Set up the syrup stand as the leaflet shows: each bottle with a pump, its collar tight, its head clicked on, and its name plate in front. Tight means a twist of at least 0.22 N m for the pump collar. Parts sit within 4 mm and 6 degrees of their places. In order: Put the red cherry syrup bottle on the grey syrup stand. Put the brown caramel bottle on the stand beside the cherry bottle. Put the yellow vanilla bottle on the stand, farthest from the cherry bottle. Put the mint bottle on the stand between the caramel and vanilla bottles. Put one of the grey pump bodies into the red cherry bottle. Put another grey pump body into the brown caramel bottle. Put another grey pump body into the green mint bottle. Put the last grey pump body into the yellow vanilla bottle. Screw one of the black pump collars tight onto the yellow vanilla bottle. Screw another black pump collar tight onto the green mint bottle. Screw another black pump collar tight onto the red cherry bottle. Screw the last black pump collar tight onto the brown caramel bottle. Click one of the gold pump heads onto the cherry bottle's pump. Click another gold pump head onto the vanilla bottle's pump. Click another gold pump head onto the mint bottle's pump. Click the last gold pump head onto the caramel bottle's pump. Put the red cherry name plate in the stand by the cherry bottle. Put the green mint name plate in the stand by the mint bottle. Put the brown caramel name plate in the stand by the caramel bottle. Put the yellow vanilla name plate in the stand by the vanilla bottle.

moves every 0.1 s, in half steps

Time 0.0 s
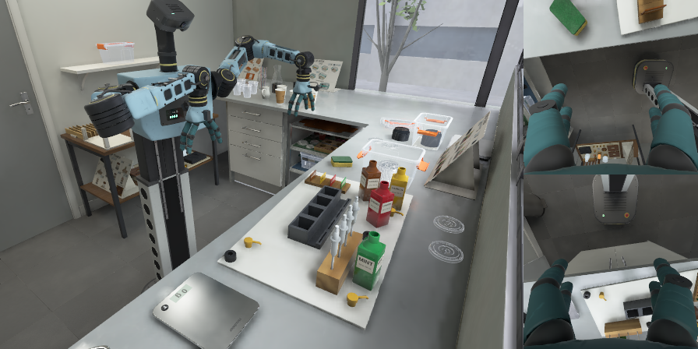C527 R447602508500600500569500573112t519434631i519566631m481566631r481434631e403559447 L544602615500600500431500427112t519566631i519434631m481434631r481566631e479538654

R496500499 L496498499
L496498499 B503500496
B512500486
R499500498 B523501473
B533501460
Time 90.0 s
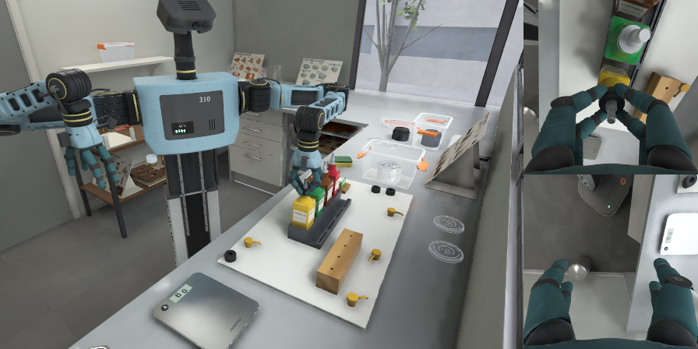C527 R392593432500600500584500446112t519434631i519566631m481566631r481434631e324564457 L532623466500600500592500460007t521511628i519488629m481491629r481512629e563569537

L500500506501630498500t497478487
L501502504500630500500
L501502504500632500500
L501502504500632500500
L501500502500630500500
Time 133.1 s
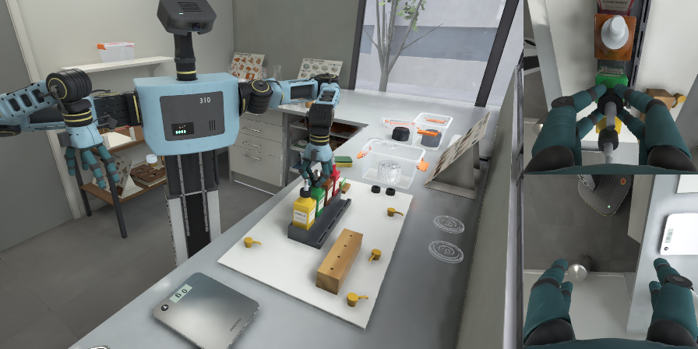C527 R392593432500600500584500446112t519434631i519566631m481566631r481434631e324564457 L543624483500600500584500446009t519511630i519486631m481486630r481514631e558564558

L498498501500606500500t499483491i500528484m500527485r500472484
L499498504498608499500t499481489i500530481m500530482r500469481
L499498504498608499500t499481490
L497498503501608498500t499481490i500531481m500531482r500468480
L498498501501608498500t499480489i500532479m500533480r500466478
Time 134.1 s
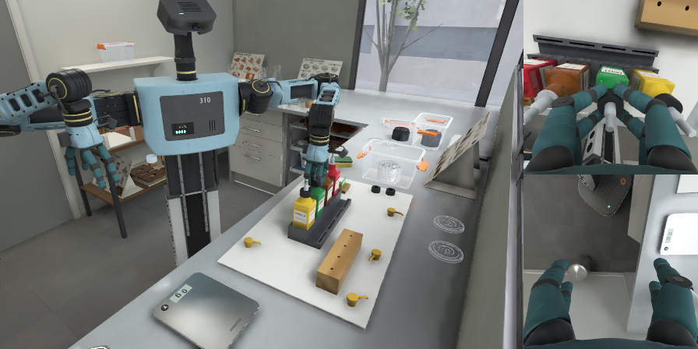C527 R392593432500600500584500446112t519434631i519566631m481566631r481434631e324564457 L543625483500600500458500409006t520510629i519488630m481487630r481513630e558564558

L498496501500560500500t498482491i500530482m500529483r500469481
L498496501500560500500t498487494i501523487m501523488r501475486
L498496501498560499500m501523488
L499496502499560498500m501523488r501475486
L499496504499560498500m501524488
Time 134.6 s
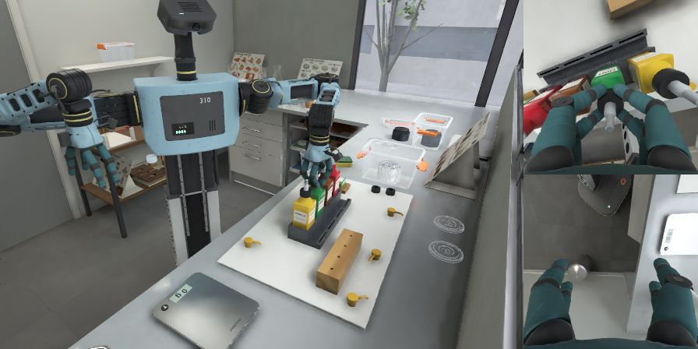C527 R392593432500600500584500446112t519434631i519566631m481566631r481434631e324564457 L543625483500600500421500438008t519511630i519487630m481486630r481514630e558564558

L498496501500560500500
L498496501500560500500
L498498501500560500500
L499498502500558500500
L499496502500558500500
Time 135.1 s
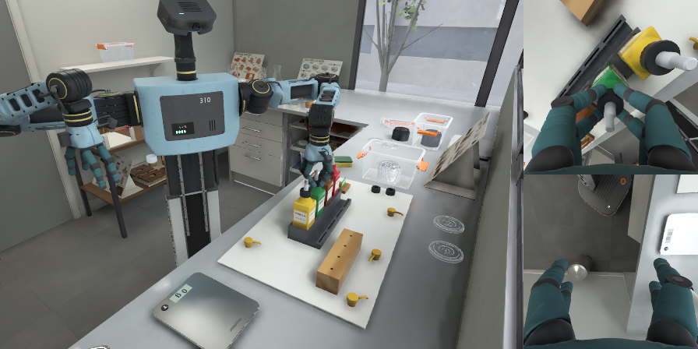C527 R392593432500600500584500446112t519434631i519566631m481566631r481434631e324564457 L543625483500600500401500485008t519511630i519487630m481486630r481514630e558564558

L499496502498560499500
L499496504498560499500t499484493i501527485m501527485r501471484
L499496504500560500500t499482491i501530482m501530482r501468480
L498496501500558500500t499479488i500533479m500532480r500466478
L498498501500482500500
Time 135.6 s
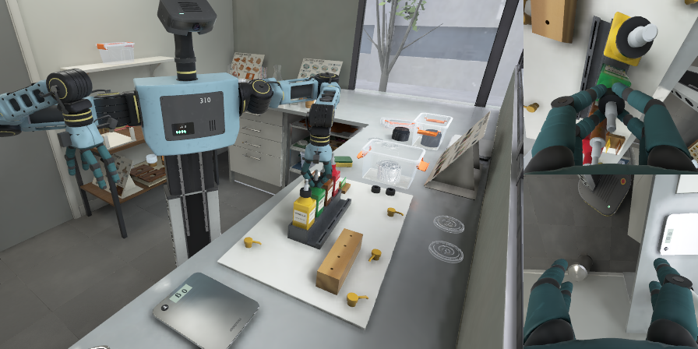C527 R392593432500600500584500446112t519434631i519566631m481566631r481434631e324564457 L543625483500600500404500527005t522509629i519487630m481490629r481513630e558564558

Lm500529481
Lr500467479
hold
hold
L499498502500510500500t497482490i500531481m500527483r500470481
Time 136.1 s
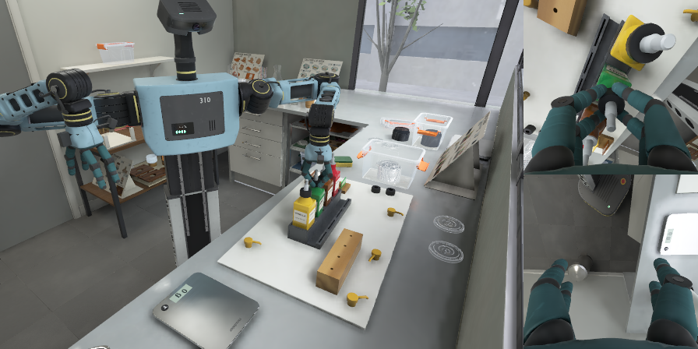C527 R392593432500600500584500446112t519434631i519566631m481566631r481434631e324564457 L543625483500600500400500509005t522509629i519487630m481490629r481512630e558564558

L499498502500520500500t497483490i500530482m500526484r500470482
L498498501500528500500t497485492i500526485m500522487r500474485
L498498501500528500500t497489495i500520490m500516491r500480490
L498498501500520500500
Lt497487494i500524488m500520490r500476488
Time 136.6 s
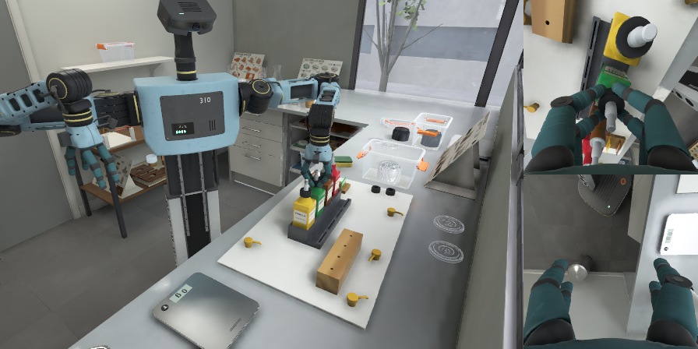C527 R392593432500600500584500446112t519434631i519566631m481566631r481434631e324564457 L543625483500600500403500526006t522509629i519486630m481489629r481513630e558564558

Lt497485492i500527485m500523487r500473485
Lt497483490i500530482m500526484r500470482
Lt497483491
Lt497484491i500529483m500525485r500471483
L498496501t497490495i500521489m500517491r500479489
L498494501t498504500i500504498m500500499r500496498
Lt498514502i500491501m500488502r500509501
L498494501t498516502i500489501m500486502r500511501
L497494503t498516502i500488501m500485502r500511501
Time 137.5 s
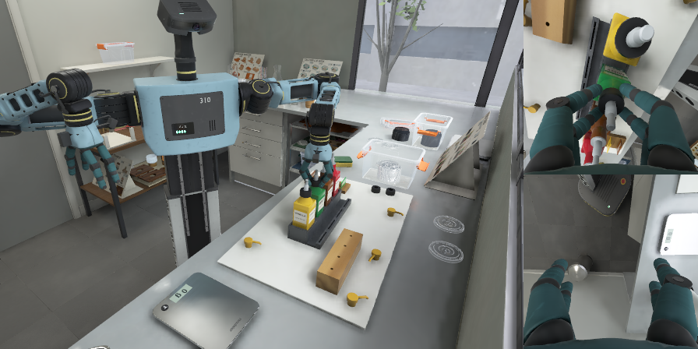C527 R392593432500600500584500446112t519434631i519566631m481566631r481434631e324564457 L543624483500600500404500527022t520519630i519481631m481482630r481519631e558564558

L497492503t498507501i500493501m500491501r500507501
L499476502t499501500i500498500m500498500r500502500
L499456502t499498500
L499440502500496500500m500502500
L501432504500486500500t500504500i500496500m500496500r500504500
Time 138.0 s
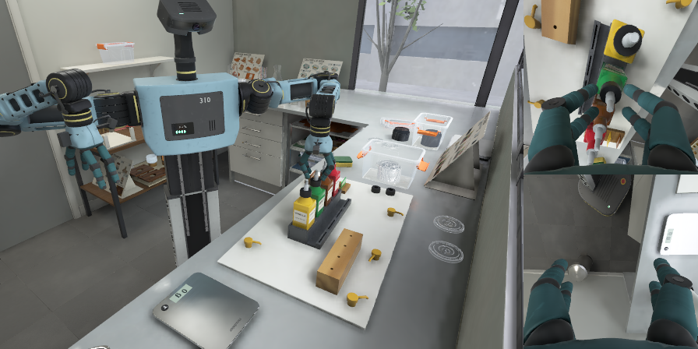C527 R392593432500600500584500446112t519434631i519566631m481566631r481434631e324564457 L543616483500600500403500526033t518525631i519475631m481475631r481525631e558563558

L506432508500460500500t500504500m500496500
L517440515500432500500
L537460531500406500500
L556478545500392500500e471470550
L571492559500386500500e461468564
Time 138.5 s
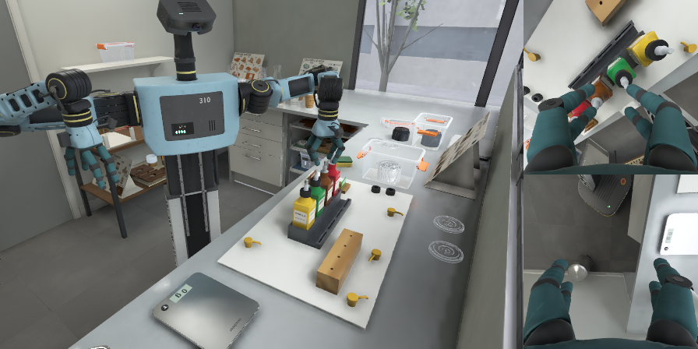C527 R392593432500600500584500446112t519434631i519566631m481566631r481434631e324564457 L548606488500600499404500473041t519529631i519472631m481471631r481529631e555559564

L580500564500382500500e456462560
L581506566500382500500e456464554
L583508567500382500500e459468544
L583508567501382498500
L583508567501382498500
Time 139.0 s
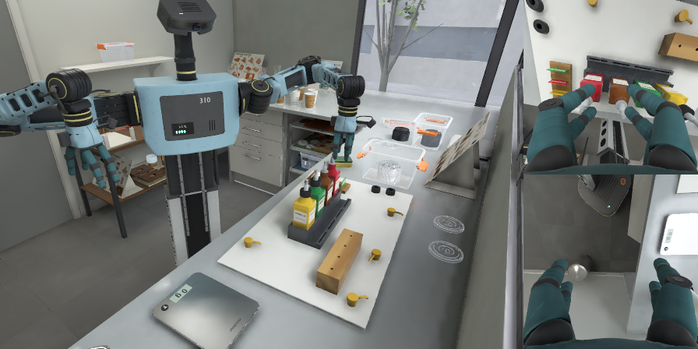C527 R392593432500600500584500446112t519434631i519566631m481566631r481434631e324564456 L569608503500600499472499404041t519529631i519471631m481471631r481529631e546551576

L583508569502382501500
L583506569502382501500
L585508567501382498500e487488509
L583508567501382498500e493492504
L584508565501382498500e498494499
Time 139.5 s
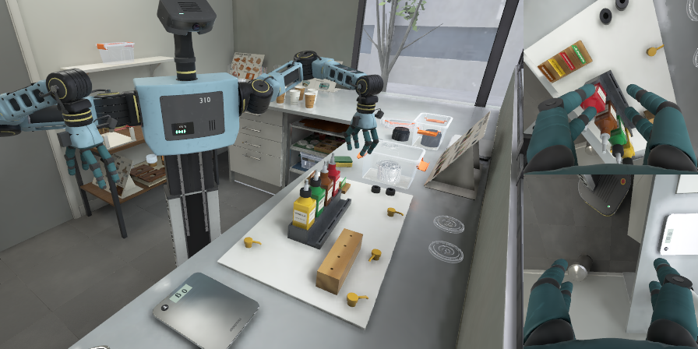C527 R392593432500600500584500446112t519434631i519566631m481566631r481434631e324564457 L588610518500600499560499420041t519529631i519471631m481471631r481529631e541547579

L583508567502382501500e504494493
L584508565502382501500e510498488
L582510564502382499500e514502485
L575518558502382499500
L568526554501382498500
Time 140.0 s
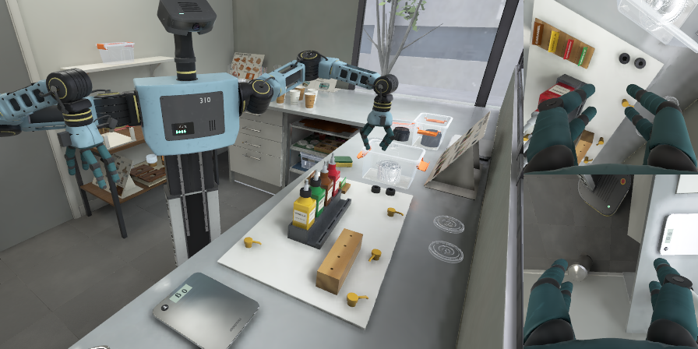C527 R392593432500600500584500446112t519434631i519566631m481566631r481434631e324564457 L605612531499600499600501491041t519529631i519471631m481471631r481529631e544547577

L556538545501384498500
L547548538501384498500
L536562529502384499500
L525574522502386499500
L513580512500404500500
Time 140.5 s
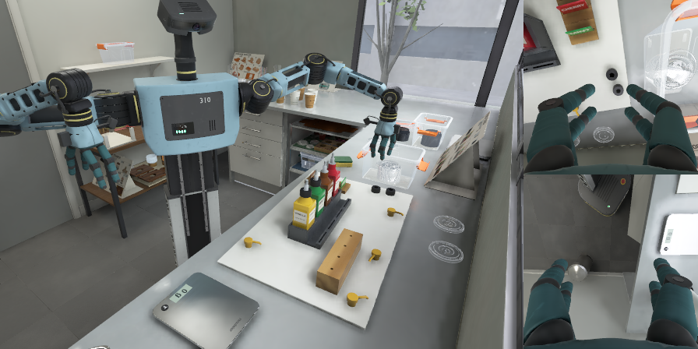C527 R392593432500600500584500446112t519434631i519566631m481566631r481434631e324564457 L616625540500600500562500579041t519529631i519471631m481471631r481529631e548549572

L505584504500426500500e519528485
L500588500501456498500
L498590499501480498500
L498592499
L498590501
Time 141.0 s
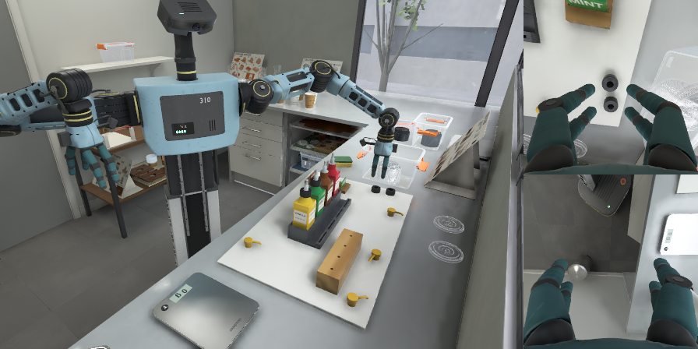C527 R392593432500600500584500446112t519434631i519566631m481566631r481434631e324564457 L616644540500600500539501592041t519529631i519471631m481471631r481529631e553556568

L498578501
L498560501
L498534501
hold
L496502501
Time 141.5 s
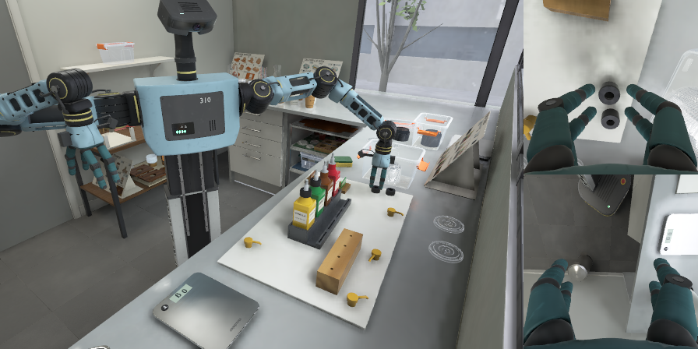C527 R392593432500600500584500446112t519434631i519566631m481566631r481434631e324564456 L616656540500600500539500592041t519529631i519471631m481471631r481529631e555561564

hold
hold
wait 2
L501510498t500495500i500505500m500505500r500495500
L501522496
L499530498t500495500i500505500m500505500r500495500
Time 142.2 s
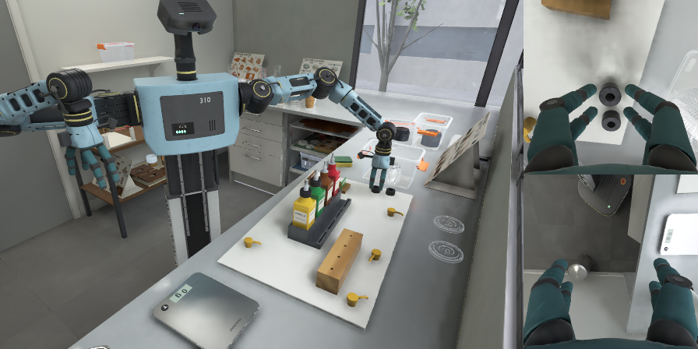C527 R392593432500600500584500446112t519434631i519566631m481566631r481434631e324564456 L616657540500600500539500592037t519527631i519473631m481473631r481527631e556562563

L498530499t500497499i500505499m500505499r500495499
Lt500491497i500514496m500514496r500486496
L499508502t500497499i500505499m500505499r500495499
Lt500501501i500498501m500498501r500502501
Lt500498502i500495502m500501502r500504502
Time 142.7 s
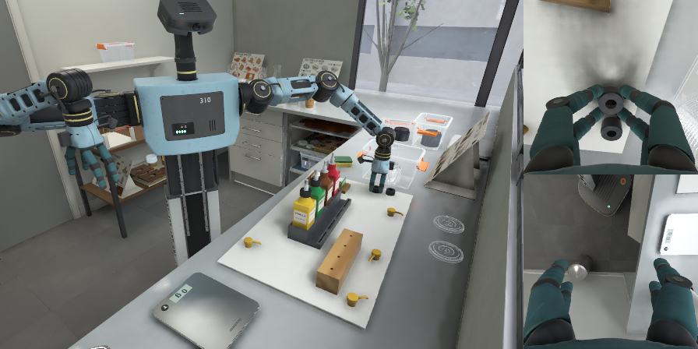C527 R392593432500600500584500446112t519434631i519566631m481566631r481434631e324564456 L617662540500600500539500592021t519520630i519482630m481482630r481518630e557564562

Lt500496500i500505499m500504499r500495499
L498498501t500484494i500525490m500524490r500475490
Lt500496500i500504500m500503500r500496500
Lt500497500i500502500m500503500r500497500
Lt500487495i500518492m500519492r500480491
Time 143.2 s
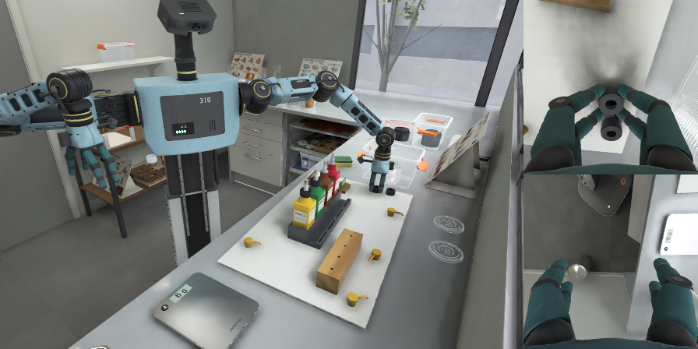C527 R392593432500600500584500446112t519434631i519566631m481566631r481434631e324564456 L617662540500600500539500592015t519515631i519484630m481485630r481516630e557564562

Lt500476487i500535478m500535478r500465478
Lt499473484i500539473m500539472r500462473
Lt499476486m500537473
Li500536474
hold
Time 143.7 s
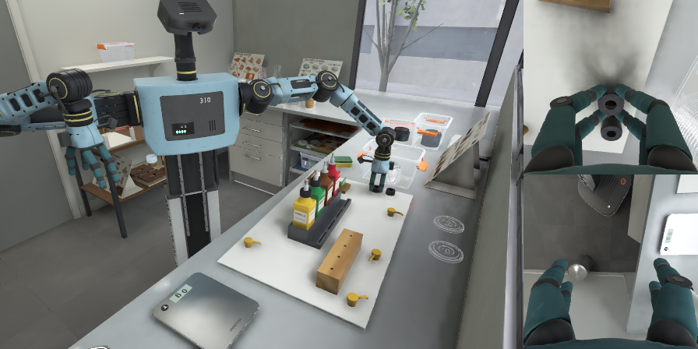C527 R392593432500600500584500446112t519434631i519566631m481566631r481434631e324564456 L617662540500600500539500592008t520512629i519487629m481489629r481512629e557564562

hold
hold
hold
L496498501
Lm500531477r500467476
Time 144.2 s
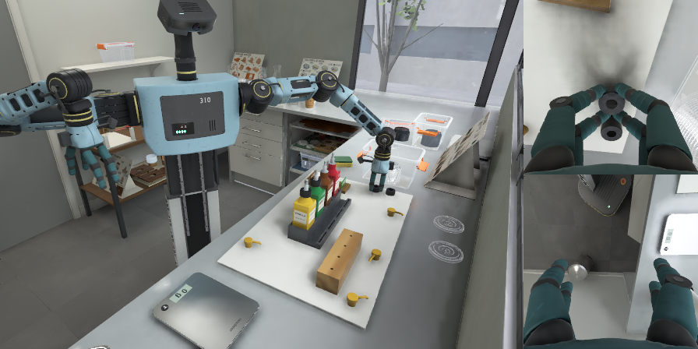C527 R392593432500600500584500446112t519434631i519566631m481566631r481434631e324564456 L617662540500600500539500592009t521512629i519487629m481493627r481510628e557564562

Lt496477487m501528480r501469478
hold
hold
L498476499
L498454499i501537474m501528480r501469478
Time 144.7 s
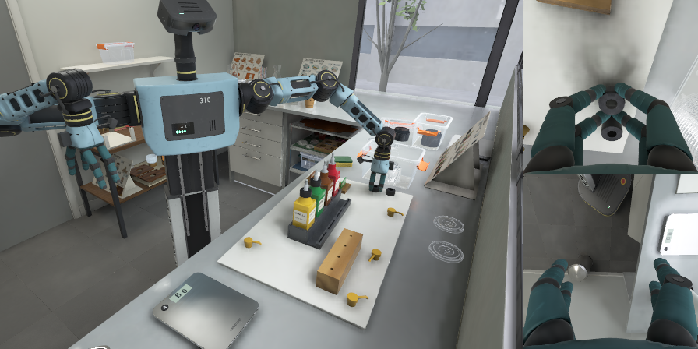C527 R392593432500600500584500446112t519434631i519566631m481566631r481434631e324564456 L616661540500600500539500592009t521512629i519486629m481493627r481509628e557563562

L496426501500498500500i501537474m501528480r501469478
L490406499500494500500i501537473m501528480r501469478
L477388494500488500500i501537473m501528480r501469478e468448541
L459378484499484502500i501537473m501528480r501469478
L434382475499482502500i501537473m502528480r502469478
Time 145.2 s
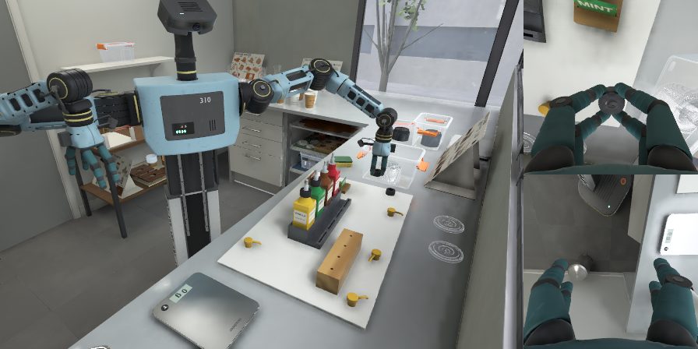C527 R392593432500600500584500446112t519434631i519566631m481566631r481434631e324564456 L613641538501600500534500594009t521512629i519486629m481493628r481510628e551553570

L414392466499482502500i502537473m502528480r502469478
L397406459499482502500i502537473m502528480r502469478
L388418456499482502500i502537473m502528480r502469478e441444533
L382426453499482502500t496477486i502537472m502528480r502469478e442452529
L380428452499482504500i502537472m502528480r502469478e445458524
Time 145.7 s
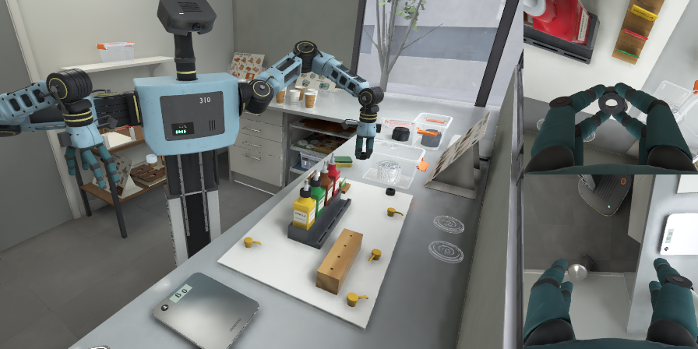C527 R392593432500600500584500446112t519434631i519566631m481566631r481434631e324564456 L592620529502600500520499598009t521512629i519487629m481493628r481510628e538538578

L382428453499484504500i502537472m502528480r502469478e448462521
L384432453499484504500i502537472m502528480r502469478e451466518
L391440457499484504500i502537472m502528480r502469478e457474513
L404454463499484504500i502538472m502528480r502469478e472492513
L436488476499488504500i502538472m503528480r503469478e492514514
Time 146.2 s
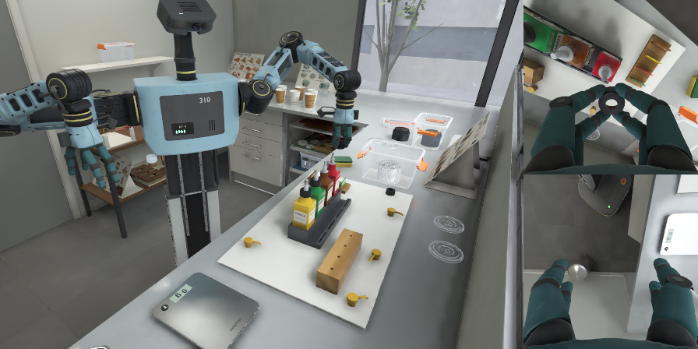C527 R392593432500600500584500446112t519434631i519566631m481566631r481434631e324564456 L569606520502600500509500600009t521512629i519487629m481493628r481510628e527531582

L466518486i502538471m503528480r503469478e508520508
L488526497i503538471m503528480r503469478e512514503
Li503538471m503528480r503469478
Li503538471m503528480r503469478
Li503538471m503528480r503469478
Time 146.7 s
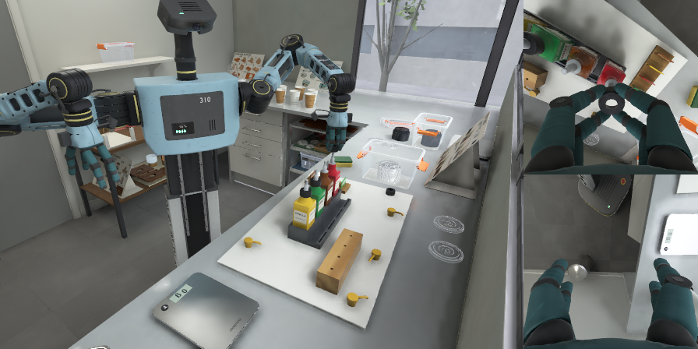C527 R392593432500600500584500446112t519434631i519566631m481566631r481434631e324564457 L563608517500600500505500600009t521512629i519487629m481493628r481510628e528534583

Li503538471m503528480r503469478
L498502499i503538471m503528481r503469478
L500514500500498500500t495476486i503538471m503528481r503469478
L501530502i503538471m504528481r503469478
L501542502i503538471m504528481r504469479
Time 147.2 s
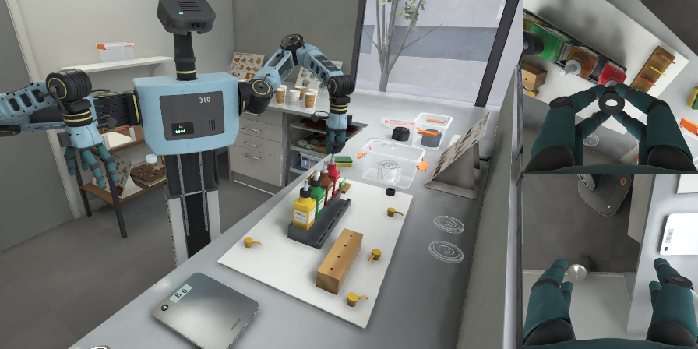C527 R392593432500600500584500446112t519434631i519566631m481566631r481434631e324564457 L563611517500600500504500600010t521512629i519487629m481493628r481509628e529534582

L499548502i503538471m504528481r504469479
L498544501i503538471m504528481r504469479
L499538502i503538470m504528480r504469478
L499532502i503538470m504528480r504469478
L498526499i504538470m504528480r504469478
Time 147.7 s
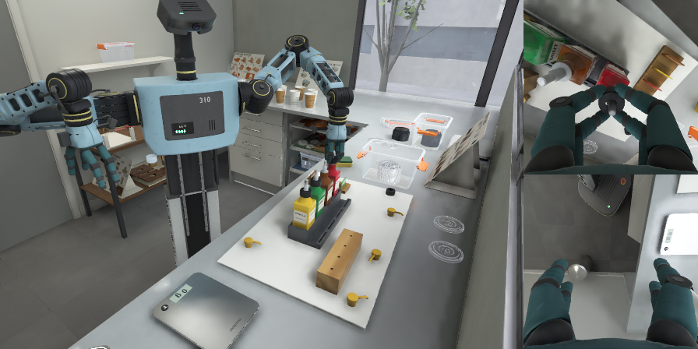C527 R392593432500600500584500446112t519434631i519566631m481566631r481434631e324564457 L563620517500600500504500600010t521512629i519487629m481493628r481509628e532535580

L498516501i504538470m504528481r504469479
Li504538470m504528481r504469479
Li504538470m504528481r504469479
Li504538470m504528481r504469479
Li504538470m504528481r504469479
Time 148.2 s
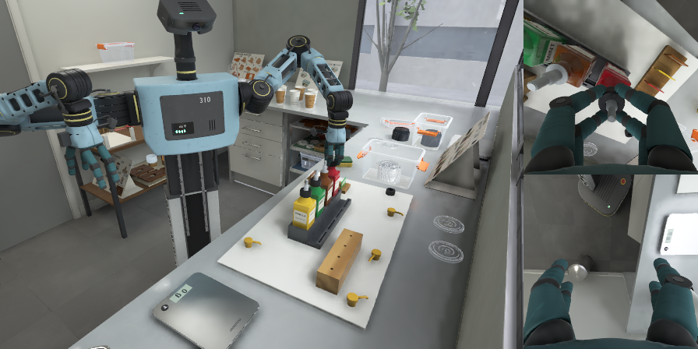C527 R392593432500600500584500446112t519434631i519566631m481566631r481434631e324564457 L563622517500600500504500600010t521513629i519487629m481493628r481510628e533535580

L498500501500508500500i504538470m505528481r504469479
L498500501500544500500i504538470m505528481r504469479
L498500501500586500500i504538470m505528481r505469479
L498500501500616500500i504538470m505528481r505469479
L498502501500626500500i504538470m505528481r505469479
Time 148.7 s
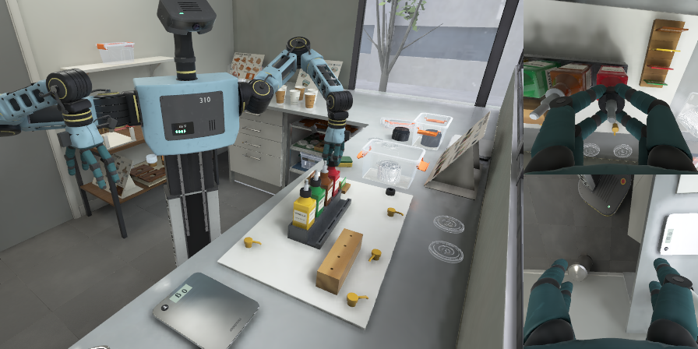C527 R392593432500600500584500446112t519434631i519566631m481566631r481434631e324564457 L563622517500600500545500589010t521512629i519487629m481493628r481510628e533536580

L498500501500628500500i504538470m505528481r505469479
L498500501500628500500i504538469m505527481r505469479
L498500501500630500500i504538470m505527481r505469479
L497500503500630500500i504538470m505527481r505469479
L499502504499628498500i504538470m505527482r505469479
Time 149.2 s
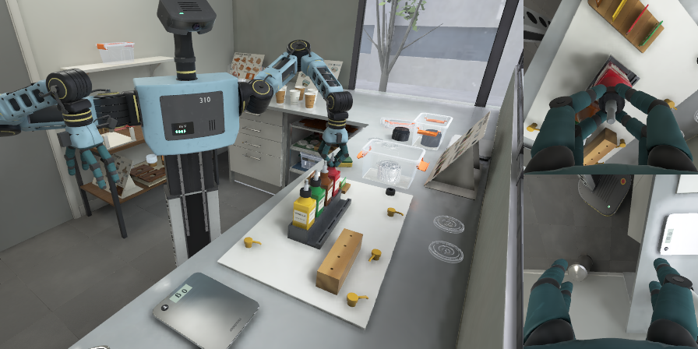C527 R392593432500600500584500446112t519434631i519566631m481566631r481434631e324564457 L563623517499600500600501500009t521513629i519487629m481493628r481510628e534539582

L499502504499628498500i505538470m505527482r505469479
L499502504500628500500i505538470m505527482r505469479
L499502504500630500500i505538470m506527482r505469479
L499502502500630500500i505538470m506527482r505469479
L499502502498630499500i505538470m506527482r505469479
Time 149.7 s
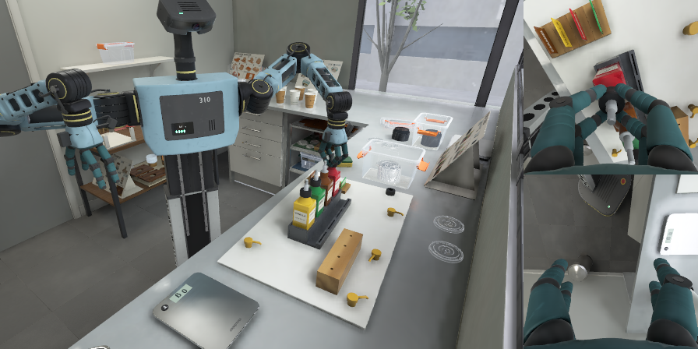C527 R392593432500600500584500446112t519434631i519566631m481566631r481434631e324564457 L563623517500600500562500421009t520513629i519487629m481493628r481510628e534541583

L499502502498628499500t495476486i505538470m506527482r506469479
L501500502498628499500i505538470m506527482r506469479
L501502502500628500500i505538469m506527482r506469479
L501502502500630500500i505538469m506527482r506469479
L502502501500630500500i505538469m506527482r506469479
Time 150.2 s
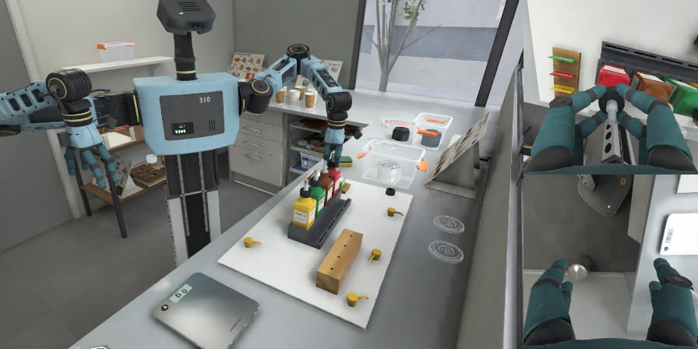C527 R392593432500600500584500446112t519434631i519566631m481566631r481434631e324564457 L563623518500600500458500409010t520513629i519487629m481493628r481510628e534542584

L502500501500628500500i505538470m506527482r506469479
L500502500499628502500i505538469m506527482r506469479
L500502500499628502500i505538469m506527482r506469479
L500502500500630500500i505538469m506527482r506469479
L499500498500630500500i505538469m506527482r506469479
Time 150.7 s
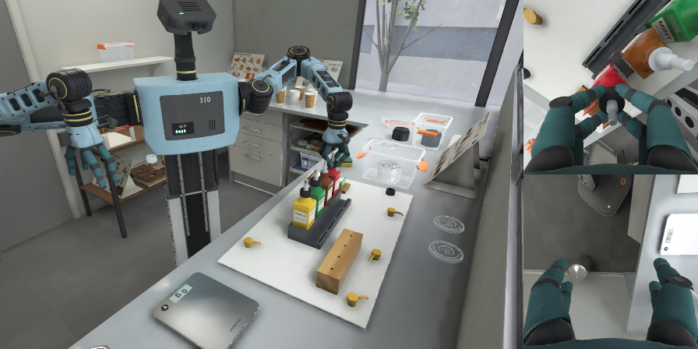C527 R392593432500600500584500446112t519434631i519566631m481566631r481434631e324564457 L563623518500600500403500477010t520513629i519487629m481492628r481510628e534544584

L499500498500628500500i505538469m506527482r506469479
L498502499500628500500i505538469m507527482r506469479
L498502499500628500500i505538469m507527482r506469479
L498500499500622500500t497480490i502531479m502521488r502476486
L498500499499582502500t499493497i502512494m502508496r502491496
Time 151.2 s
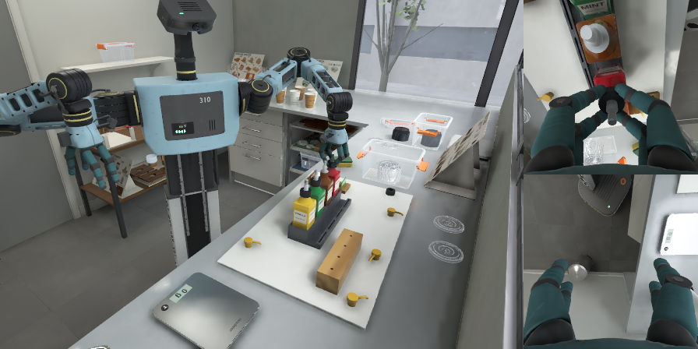C527 R392593432500600500584500446112t519434631i519566631m481566631r481434631e324564457 L563623517500600500433500574010t520513629i519487629m481492628r481510628e534545584

Lt500501500i500499500m500499500r500501500
L498500501500506500500t499504500i500497500m500497500r500503500
L496500501500494500500t499505500i500496500m500496500r500505500
L495500503500490500500t499515501i500486501m500482501r500516501
L495500503500484500500t499517501i500484501m500477502r500521502
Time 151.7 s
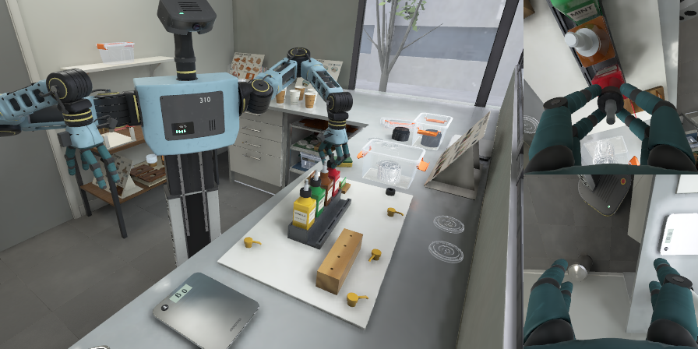C527 R392593432500600500584500446112t519434631i519566631m481566631r481434631e324564457 L563623517500600500437500577029t520523630i519478630m481483629r481519629e534545584

L498500501500448500500t498512501i500485501m500476502r500519502
L500498500500408500500t498503501i500495501m500488501r500508501
L500494500500378500500i500501501m500499501r500501501
L499492502500370500500m500504501
L499494502500368500500r500498500
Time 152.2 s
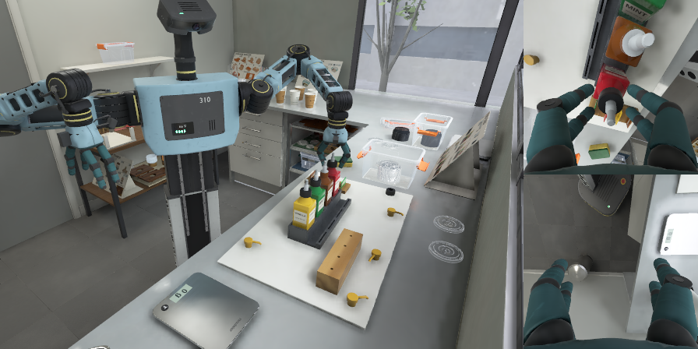C527 R392593432500600500584500446112t519434631i519566631m481566631r481434631e324564457 L563623517500600500401500511043t518530631i519470631m481469631r481530631e534543584

L498496501500368500500
L498498501500366500500r500499500
L498498501500366500500
L499500502500366500500
L499498502500368500500
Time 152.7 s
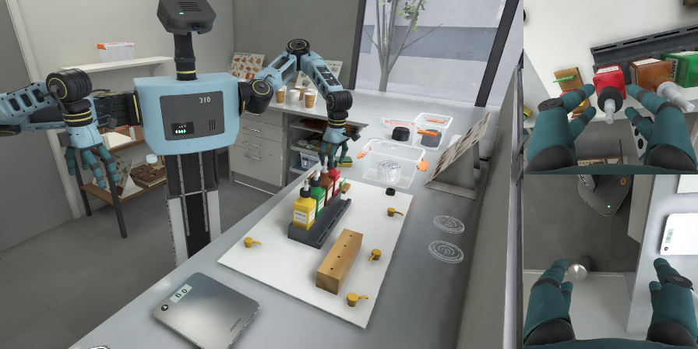C527 R392593432500600500584500446112t519434631i519566631m481566631r481434631e324564457 L563622517500600500440500420042t518529631i519471631m481471631r481529631e533538582

L499500502500368500500
L500498500500368500500
L500500500500368500500
L499500502500368500500
L498500501500368500500
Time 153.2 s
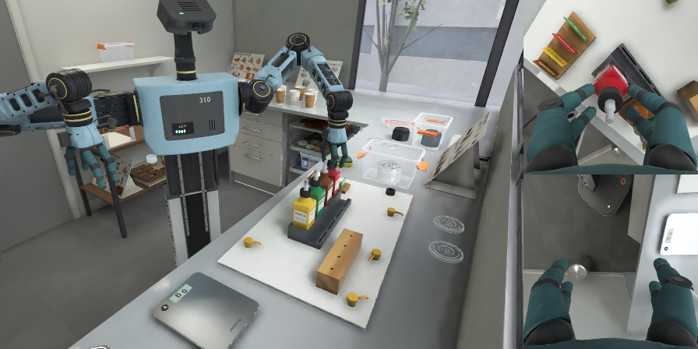C527 R392593432500600500584500446112t519434631i519566631m481566631r481434631e324564457 L563622517500600500538500407042t518529631i519471631m481471631r481529631e533533578

L498498501500366500500
L498498501500366500500
L499498502500368500500t500495500i500505500m500505500r500495500
L499500502500368500500
L500500500500368500500t500498500i500501500m500502500r500499500
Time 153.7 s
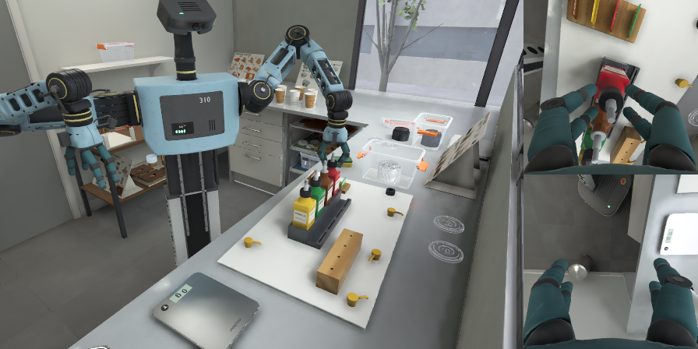C527 R392593432500600500584500446112t519434631i519566631m481566631r481434631e324564457 L563622517500600500599500485034t518525631i519475631m481474631r481525631e531526574

L500500500500366500500t500494499i500510498m500511498r500490498
L499500502500368500500t500499500i500501500m500501500r500499500
L499500502500368500500t500494499i500509498m500509498r500491498
L498500501499368502500t500501501i500497501m500497501r500503501
L498498501499368502500
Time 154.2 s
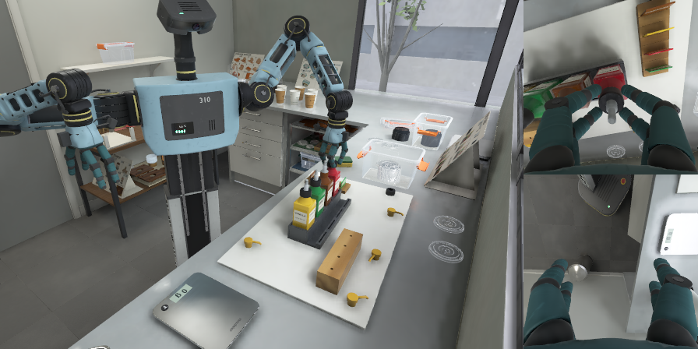C527 R392593432500600500584500446112t519434631i519566631m481566631r481434631e324564457 L563622517500600500563500577026t518522631i519479631m481480631r481521630e530518566

L499498502500374500500r500504501
L500498500500412500500
Li500499500m500499500
L499500502498488499500
hold
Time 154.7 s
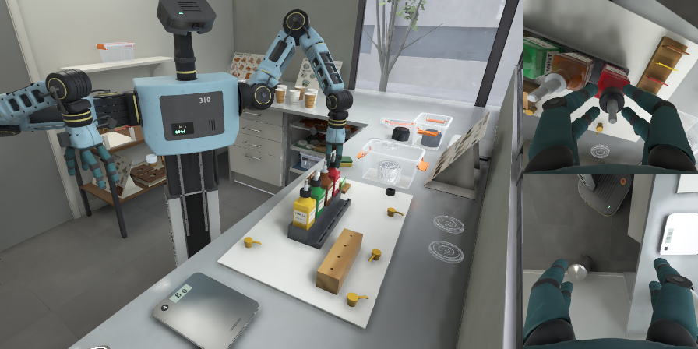C527 R392593432500600500584500446112t519434631i519566631m481566631r481434631e324564457 L563622517500600500519500598031t518524631i519476631m481476631r481524631e529513559

hold
L499502502500502500500t500493500i500507500m500507500r500494500e505514518
L499502502500504500500t500487500i500512500m500513500r500488500e506518522
L499504502500506500500i500512500r500488500e509518521
L499504502500506500500t500493497i500511496m500511496r500489496e508514517
